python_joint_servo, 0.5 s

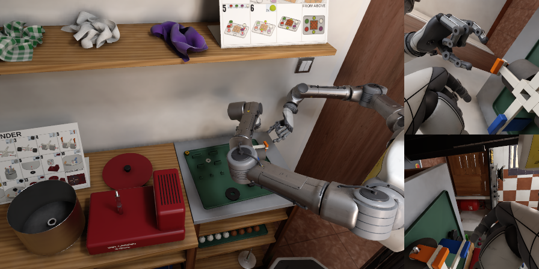R joints 43 65 -47 102 131 -65 -136, 565 -208 979, 39 63 -67, -83 55 4, 31, tips 13 18 134, 16 84 135, 7 47 80, -11 43 71. L joints 72 18 -66 73 96 -51 -75, 685 -159 976, 37 -25 -90, 54 84 -1, 53, tips 11 -3 133, 16 -99 136, 7 -47 80, -11 -43 71. Torso joints 808. Base. Camera 176 842 1915, 46 -58 -67, -74 -67 7
right.servo_j([0.742, 1.138, -0.823, 1.781, 2.283, -1.135, -2.376])
right.gripper.move(0.031)
right.move_thumb(0.013, 0.018, 0.134)
right.move_index(0.016, 0.084, 0.135)
right.move_middle(0.007, 0.047, 0.080)
right.move_ring(-0.011, 0.043, 0.071)
left.servo_j([1.261, 0.311, -1.157, 1.271, 1.682, -0.891, -1.302])
left.gripper.move(0.053)
left.move_thumb(0.011, -0.003, 0.133)
left.move_index(0.016, -0.099, 0.136)
left.move_middle(0.007, -0.047, 0.080)
left.move_ring(-0.011, -0.043, 0.071)
torso.move(0.808)
base.move(0.000, 0.000, 0.000)

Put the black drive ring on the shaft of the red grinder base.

right.servo_j([0.744, 1.136, -0.824, 1.782, 2.281, -1.134, -2.373])
left.servo_j([1.261, 0.314, -1.154, 1.274, 1.683, -0.893, -1.301])
left.move_index(0.017, -0.099, 0.135)
left.move_ring(-0.011, -0.044, 0.071)
base.move(0.001, 0.002, 0.000)
